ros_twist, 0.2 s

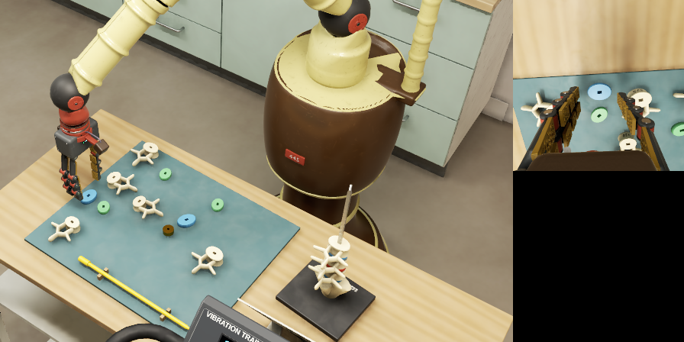R 656 -318 70, -1 0 -100, -100 2 1, 61. Base. Camera 1500 678 1417, -60 -37 -72, -57 82 5

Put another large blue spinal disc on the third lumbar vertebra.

twist: {linear: {x: -0.009, y: 0.005, z: -0.080}, angular: {x: 0.00, y: 0.00, z: 0.00}}
gripper: {position: 0.061}
cmd_vel: {linear: {x: 0.000, y: 0.000}, angular: {z: 0.00}}
